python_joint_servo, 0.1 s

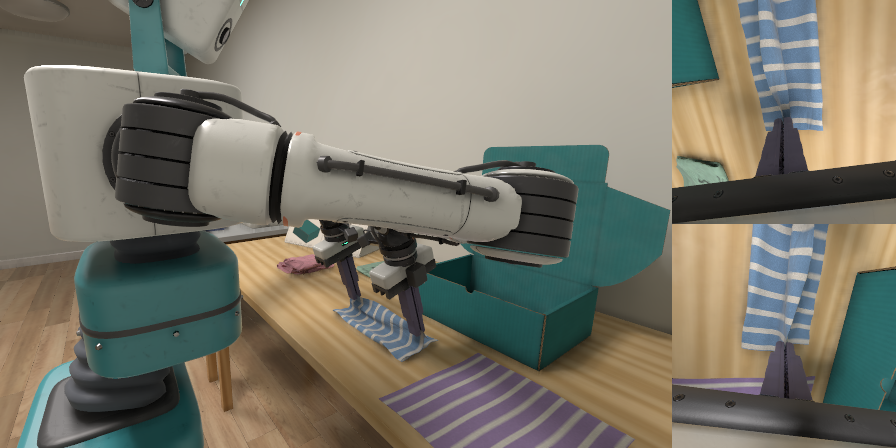R joints 79 30 -96 105 -120 78 -12, 491 -93 53, 31 0 -95, 95 2 31, 2. L joints 78 35 -94 108 -121 79 -11, 486 123 53, 31 1 -95, -95 -3 -31, 2. Torso joints 375. Base. Camera 3 -558 405, 52 83 -20, 85 -53 0
right.servo_j([1.387, 0.520, -1.672, 1.834, -2.087, 1.360, -0.205])
right.gripper.move(0.002)
left.servo_j([1.360, 0.610, -1.644, 1.893, -2.108, 1.378, -0.190])
left.gripper.move(0.002)
torso.move(0.375)
base.move(0.000, 0.000, 0.000)

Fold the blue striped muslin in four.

right.servo_j([1.389, 0.509, -1.667, 1.805, -2.078, 1.355, -0.223])
right.gripper.move(0.042)
left.servo_j([1.363, 0.603, -1.639, 1.866, -2.099, 1.372, -0.211])
left.gripper.move(0.042)
